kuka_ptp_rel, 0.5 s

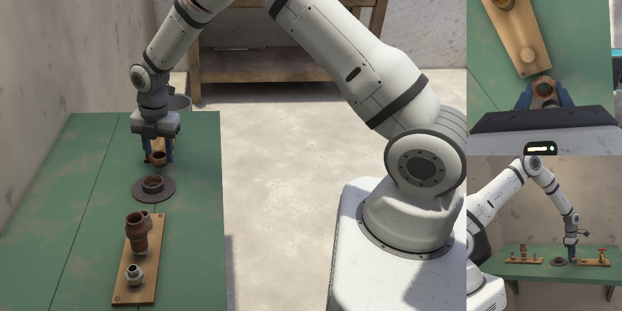R joints 17 49 92 0 39 -111, 625 -176 45, 1 0 -100, -100 -7 -1, 46. Torso joints 524. Base. Camera 211 578 647, 22 -78 -58, -96 -28 1

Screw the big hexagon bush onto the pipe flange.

PTP_REL {A1 -5.22, A2 -5.52, A3 5.69, A4 -0.13, A5 -0.12, A6 -45.50}
GRIP(32.6)
